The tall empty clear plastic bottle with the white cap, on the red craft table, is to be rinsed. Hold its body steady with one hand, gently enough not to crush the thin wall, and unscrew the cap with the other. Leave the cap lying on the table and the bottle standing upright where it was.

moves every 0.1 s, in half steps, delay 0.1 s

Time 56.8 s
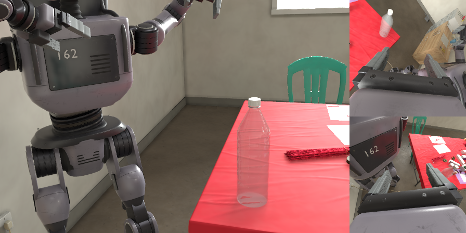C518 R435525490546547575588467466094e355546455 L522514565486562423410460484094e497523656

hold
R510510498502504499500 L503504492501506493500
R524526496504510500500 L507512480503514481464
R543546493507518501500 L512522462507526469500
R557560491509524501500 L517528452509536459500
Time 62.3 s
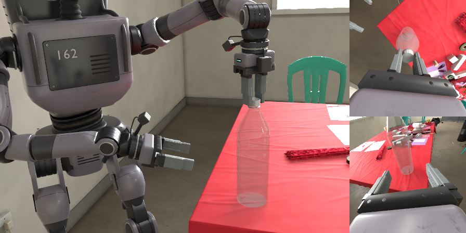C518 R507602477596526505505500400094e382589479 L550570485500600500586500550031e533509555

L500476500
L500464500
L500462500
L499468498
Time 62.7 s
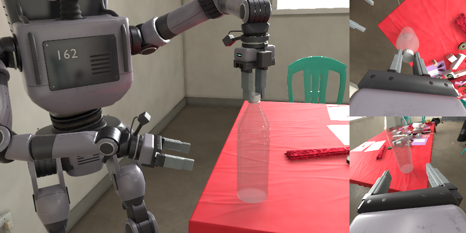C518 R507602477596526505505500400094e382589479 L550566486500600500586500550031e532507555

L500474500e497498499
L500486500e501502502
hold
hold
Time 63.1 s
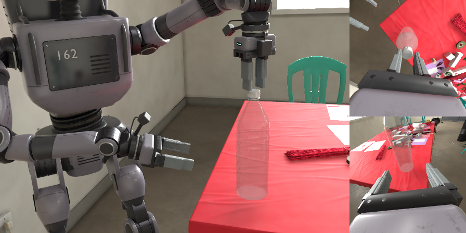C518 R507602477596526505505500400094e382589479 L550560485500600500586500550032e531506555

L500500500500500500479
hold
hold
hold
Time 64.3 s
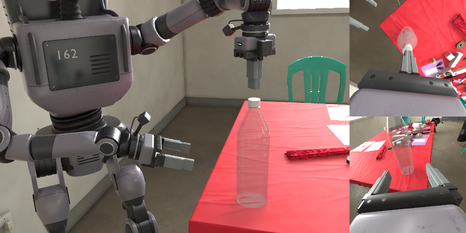C518 R507602477596526505505500400094e382589479 L550560486500600500586500550000e531506555

L500500500500500500540
L500500500500500500519
hold
hold
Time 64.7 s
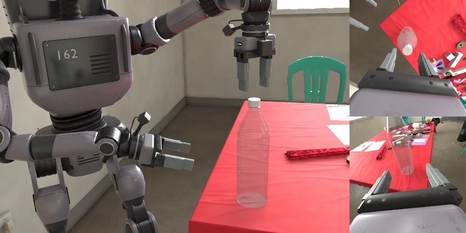C518 R507602477596526505505500400094e382589479 L550560486500600500586500550058e531506555

hold
L499512498
L499524498500500500488
L499534498
L500538500
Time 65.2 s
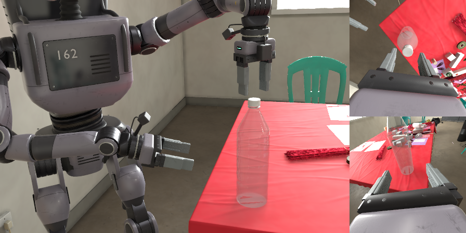C518 R507602477596526505505500400094e382589479 L550563485500600500586500550058e531507555

L500534500
L500524500
L498514501
hold
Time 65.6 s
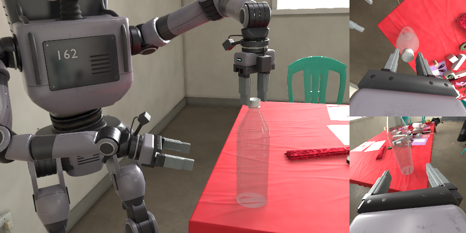C518 R507602477596526505505500400094e382589479 L550570485500600500586500550046e533509555

hold
L500498500500500500460
L499498498500500500460
L499500498500500500460
hold
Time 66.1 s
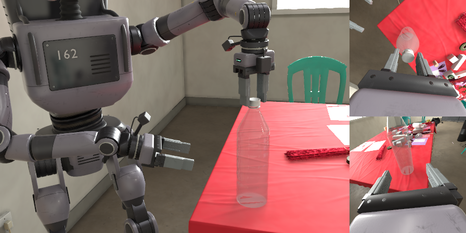C518 R507602477596526505505500400094e382589479 L550570485500600500586500550035e533510555

L500500500500502500490
L500500500500502500490
L500500500500500500490
hold
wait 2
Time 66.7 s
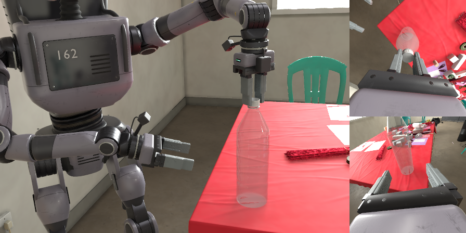C518 R507602477596526505505500400094e382589479 L550570485500600500587500550031e533510555

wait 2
L500490500
L500476500
L500466500
L500462500
L500466500
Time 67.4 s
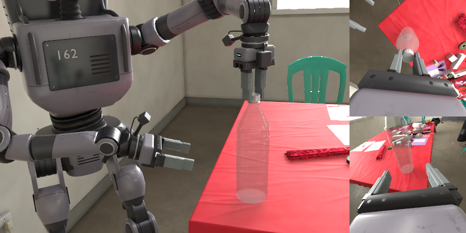C518 R507602477596526505505500400094e382589479 L550566485500600500587500550031e532508555

L500474500
Le501502502
L500496500
hold
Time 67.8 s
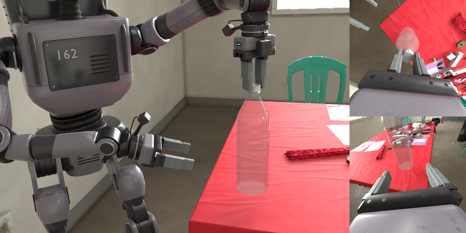C518 R507602477596526505505500400094e382589479 L550560485500600500587500550031e531506555

L500500500
R501500502 L498500501
R504500516500496500500 L482500508499506498500
R509500533500494500500 L464498517499512498500
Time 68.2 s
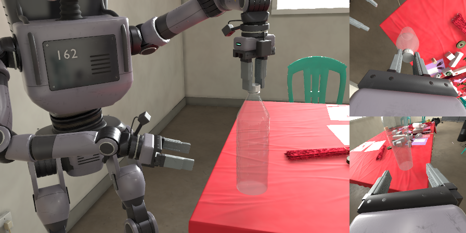C518 R507602477596526506506500400094e382589479 L550560485500600500587500549031e531507555

R512498545500492500500 L445498525500520500500
R513500551500490500500 L434504530501524502500
R512500545500492500500 L440514527501524502500
R510500535500494500500 L451522523501524502500
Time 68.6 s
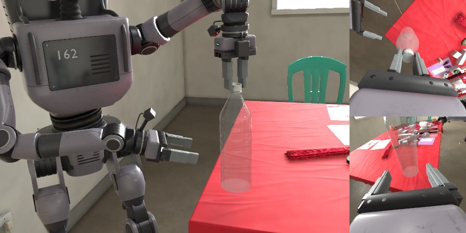C518 R510602487596526512512500401094e384590481 L537561490500600500594500535031e533503562

R506500519500496500500 L465530515501520502500
L478536509500516500500
L491536504
L496528502
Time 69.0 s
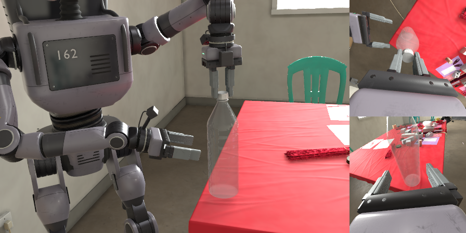C518 R511602491596526514514500401094e386590482 L531568493500600500598500522031e534504565

L498514501
L500504500
hold
hold
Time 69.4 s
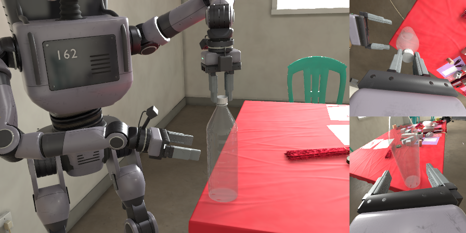C518 R511601491596526514514500401094e386590482 L530570493500600499598500522031e535505565

hold
Re501484482
Re502468469
R501498497e502466469 Le504508500
Re504468472
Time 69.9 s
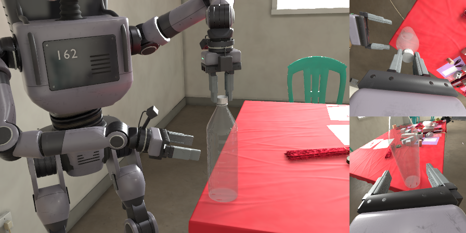C518 R511601491596526514514500401094e386587479 L530570493500600500598500522031e535505565

Re503472477
R512500502
R526500504
R544498508
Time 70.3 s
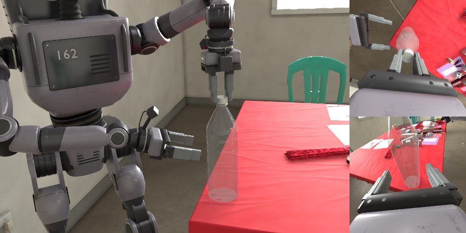C518 R512602490596526514514500401094e388581475 L530570493500600500598500522031e535506565

R555500507
R560498508
R560500508
R552500506
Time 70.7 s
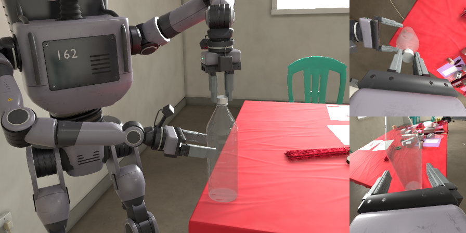C518 R523601492596526514515500401094e399576477 L530570493500600500598500522031e535506565

R545500505
R536500502
R527498502
R515498500
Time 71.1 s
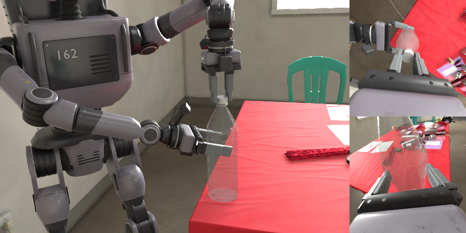C518 R533601494596526514515500401094e412564482 L530570493500600500598500522031e535506565

hold
hold
R500502500500500500497
R500502500
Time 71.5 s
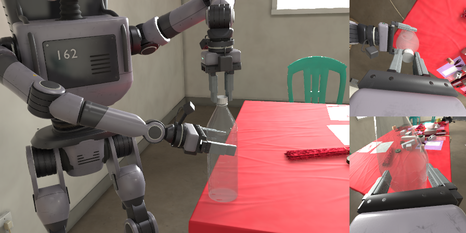C518 R535601494596526514515500401094e415561483 L530570493500600500598500522031e535506565

hold
hold
R501502497500500500497
hold
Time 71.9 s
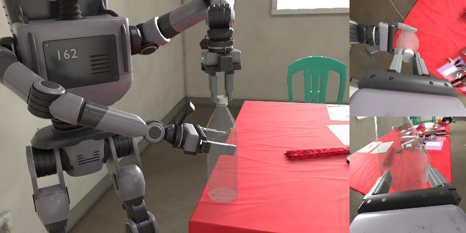C518 R535601494596526514515500401090e415561483 L530570493500600499598500522031e535506565

hold
R499502498500500500497
hold
R499502498498500501497
hold
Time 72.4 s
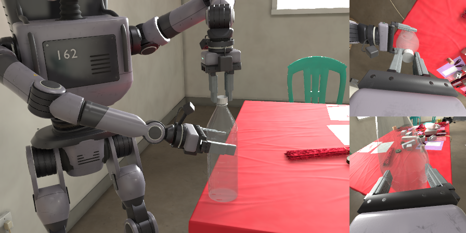C518 R535601494596526514515500401088e415561483 L530570493500600499598500522031e535506565

R501502497500500500497
hold
L501504502501500502500
R499500498500502500497
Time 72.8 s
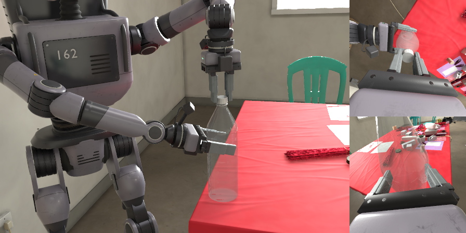C518 R535601494596526515515500401087e415561483 L530570493500600499598500522031e535506565

hold
hold
L501502502500484500500
L503500501500466500500
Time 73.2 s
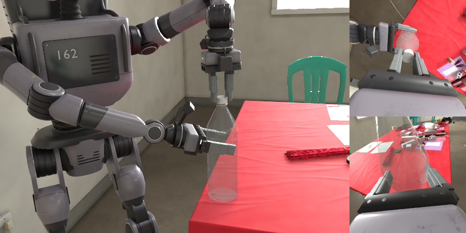C518 R535601494596526514514500401087e415562483 L530570493500600499597500523031e535506565

L500500500501446502500
R503500497500500500497 L500500500501430502500
L498500501500412500500
L500500500500398500500
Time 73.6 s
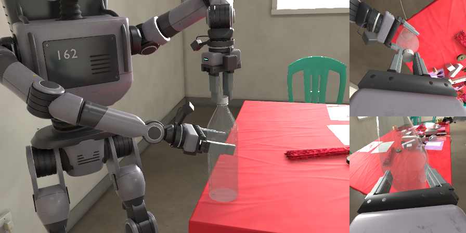C518 R534601494595526515516500401086e415561483 L531570493500600499578500562031e534504565

L499502503501394502500e492488497
L499502503501394502500
L499502503501392502500e492488497
Re496510502 L499502503500392500500e499498498
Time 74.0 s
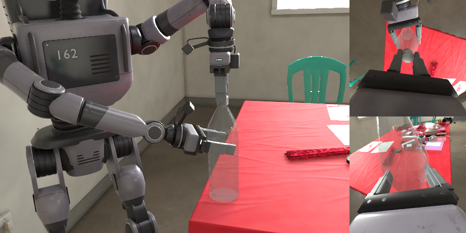C518 R535601494595526515515499401086e415561483 L531570493500600499510501599031e532501564

L499502503502392499500
L499502503501392502500e501504497
L499502503501392502500
L500502504503394501500e504506498
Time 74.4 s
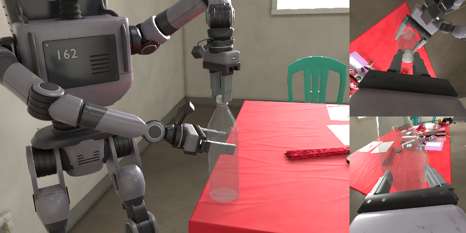C518 R535601494596526515515499401086e415562483 L530569493500600499434501575031e532500564

L499502503503394501500
L500502504501392502500e502504499
L498502505503392501500e502504499
L498502505503392501500e501504497
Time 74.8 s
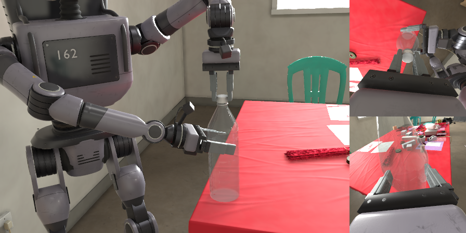C518 R535601495596526515515499401086e415562483 L531569493501600498400501505031e532500564

L497502503501392502500e499502498
L497502503501392502500e499500498
L497502503502392504500e501502497
L497504503502394504500
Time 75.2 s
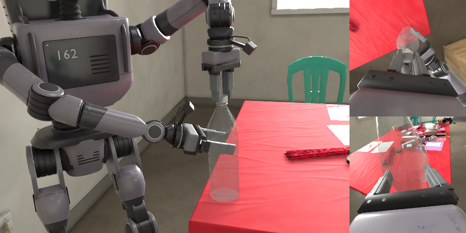C518 R535601494596526515515499401086e414562483 L531569493501600498427500431031e532500564

L497504503502392504500e501502497
L497504503503394501500e501504497
L500504504503394501500e504508498
L497504503501392502500
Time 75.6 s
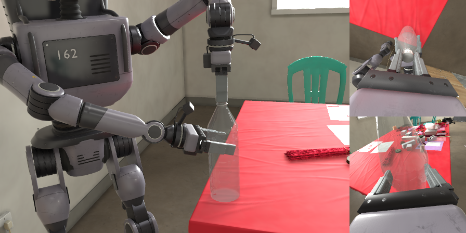C518 R535601494596526515515499401086e414562483 L531569493501600498499498400031e532499564

L500504504503392503500e498500496
L497502503503396503500e503506497
L499498503503422501500
L499492503500452500500
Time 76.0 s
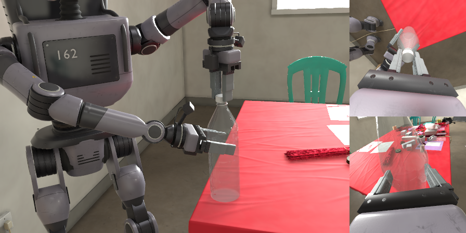C518 R535601494596526514515499401086e414562483 L531569493500600499569499428031e532500564

L500492500500478500500
L500496500
R500502500501500502497
L500500500500500500500
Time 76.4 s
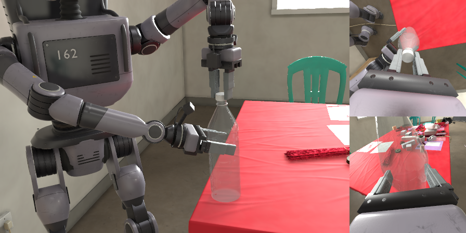C518 R535601494596526514515500401086e415562483 L530568493500600500579500439031e531498564

hold
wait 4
L500490500
L500480500
L500468500
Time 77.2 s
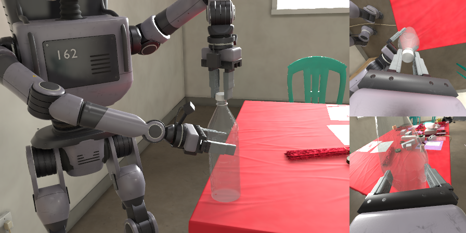C518 R535601494595526514515500401085e415562483 L530567493500600500579500439031e531498564

L501466502
L501474513500512500500
L504488524502524499500
L509500537500532500500e520512537
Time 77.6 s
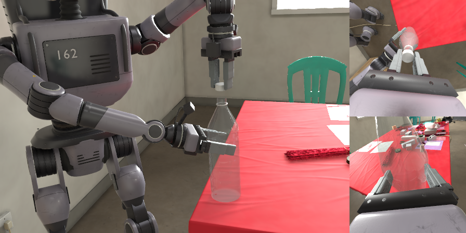C518 R535601494595526514515500401085e415562483 L530560494500600500577500436031e530496566

L511506547500536500500e524518548
L516514558501538502500
L520520563503538501500
L523528571502538499500
